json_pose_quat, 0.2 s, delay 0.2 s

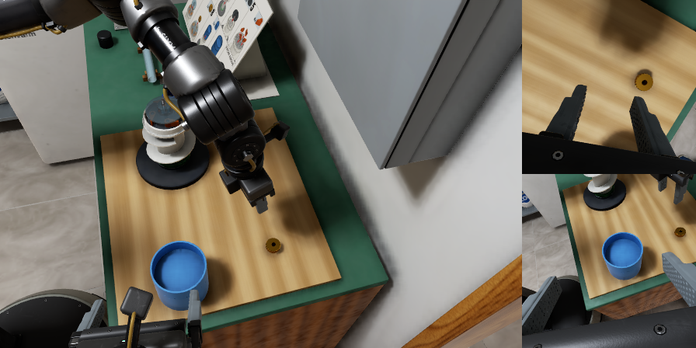R 453 -133 280, 2 76 -65, 100 0 3, 110. L 628 113 136, 19 8 -98, 37 -93 -1, 48. Camera 541 -329 837, 12 57 -81, 99 -12 6
{"right": {"position": [0.453, -0.133, 0.280], "rotation": [0.288, -0.639, -0.644, -0.306], "gripper": 0.110}, "left": {"position": [0.628, 0.113, 0.136], "rotation": [0.023, -0.977, -0.187, -0.104], "gripper": 0.048}}

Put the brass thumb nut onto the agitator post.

{"left": {"position": [0.663, 0.066, 0.079], "rotation": [0.010, -0.928, -0.373, -0.021]}}
